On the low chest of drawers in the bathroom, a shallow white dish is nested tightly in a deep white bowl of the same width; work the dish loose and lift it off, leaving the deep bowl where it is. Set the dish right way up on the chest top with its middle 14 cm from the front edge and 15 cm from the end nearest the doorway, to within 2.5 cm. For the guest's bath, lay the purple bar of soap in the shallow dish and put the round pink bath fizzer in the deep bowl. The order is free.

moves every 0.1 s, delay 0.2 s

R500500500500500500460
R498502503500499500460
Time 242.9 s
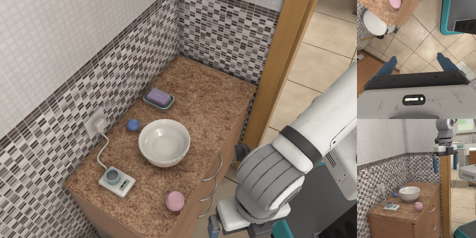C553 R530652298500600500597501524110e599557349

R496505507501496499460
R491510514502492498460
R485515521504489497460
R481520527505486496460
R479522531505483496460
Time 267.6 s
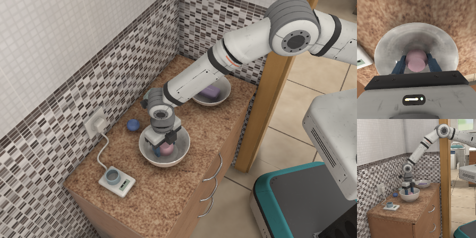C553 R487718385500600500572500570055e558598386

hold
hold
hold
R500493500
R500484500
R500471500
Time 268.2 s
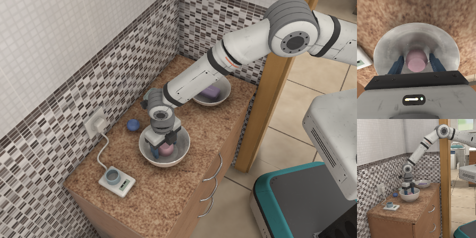C553 R487718385500600500572500570068e558599386

R501460500500500500540
R500452500500500500540
R500449500500500500540
R500451500
R501456500
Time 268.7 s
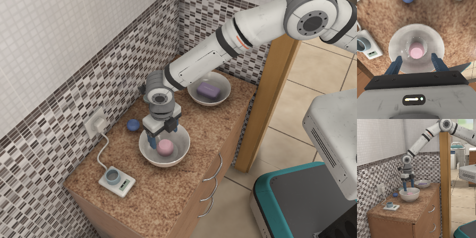C553 R487699385499600500572500570084e563587387

R500467500
R500479500
R500490500
hold
hold
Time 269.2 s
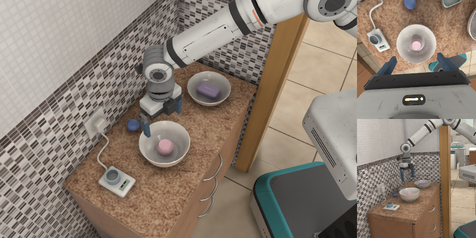C553 R487681385500600500572500570110e569577387

hold
hold
hold
hold
hold
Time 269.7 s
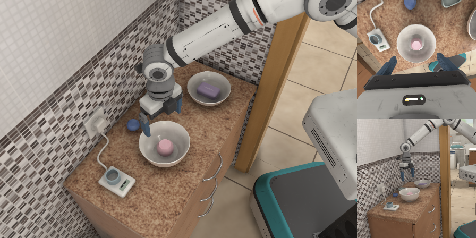C553 R487681385500600500572500570110e569576387

hold
hold
hold
hold
hold
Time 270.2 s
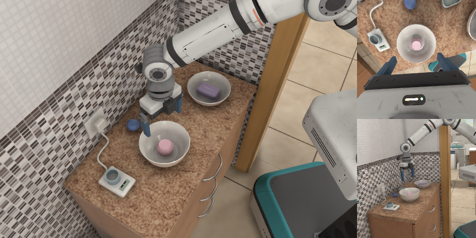C553 R487681385500600500572500570110e569576387

done
